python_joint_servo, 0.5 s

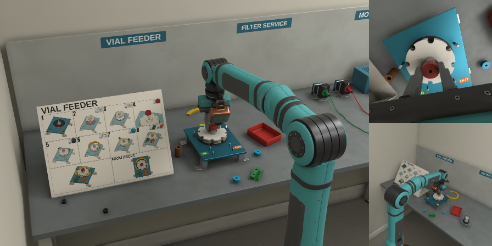R joints 29 -1 101 0 80 -167, 573 -288 103, 0 0 -100, -67 -74 0, 32. Camera -206 934 1012, 51 -68 -53, -79 -61 2
arm.servo_j([0.514, -0.011, 1.766, 0.003, 1.389, -2.918])
arm.gripper.move(0.032)

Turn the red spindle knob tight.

arm.servo_j([0.516, -0.013, 1.768, 0.006, 1.385, -1.728])
arm.gripper.move(0.023)
